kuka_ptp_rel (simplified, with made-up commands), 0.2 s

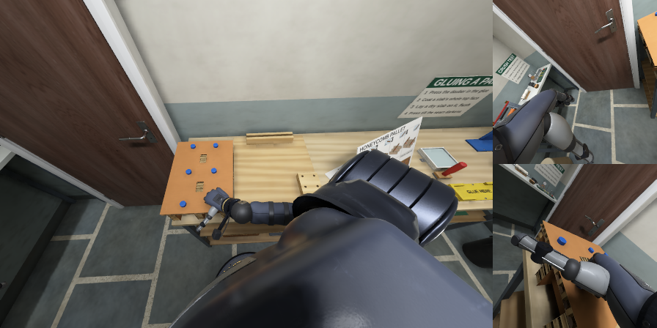R joints -7 29 -45 112 -25 -45 52, 402 -84 80, 29 8 -95, 92 26 30, 8, tips 123 19 41, 20 42 64, 6 41 64, -10 38 59, -21 38 54. L joints 41 108 -67 131 54 -33 49, 378 420 299, 0 0 -100, -100 0 0, 96, tips 15 12 123, 21 -106 124, 4 -106 125, -13 -107 122, -28 -104 102. Torso joints 916. Base. Head -38 55. Camera 105 -43 767, 45 -35 -82, -61 -79 0

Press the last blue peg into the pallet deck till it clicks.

R: PTP_REL {A1 0.48, A2 1.05, A3 0.12, A4 4.61, A5 2.47, A6 -3.80, A7 -2.11}
R: GRIP(7.9)
R: SET_middle({middle_x 0.6, middle_y 1.0, middle_z -0.5})
L: PTP_REL {A1 0.07, A2 0.43, A3 -0.30, A4 0.30, A5 -0.28, A6 0.35, A7 0.24}
